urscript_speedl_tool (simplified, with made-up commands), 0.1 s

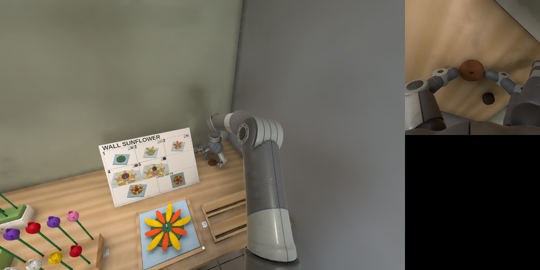R 59 738 723, -2 100 2, -75 -3 66, 57, tips 0 -41 164, 30 125 157, 0 39 167, -30 125 157. Base. Camera 752, 0 60 80, 100 0 0

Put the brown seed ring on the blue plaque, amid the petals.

speedl(in_tool([-0.001, 0.001, 0.005, 0.00, 0.00, 0.00]), a=5)
rq_move(162)
set_thumb([0.000, 0.000, 0.000])
set_index([0.000, 0.000, 0.000])
set_middle([0.000, -0.022, -0.025])
set_ring([0.000, 0.000, 0.000])
set_base([0.000, 0.000, 0.00])
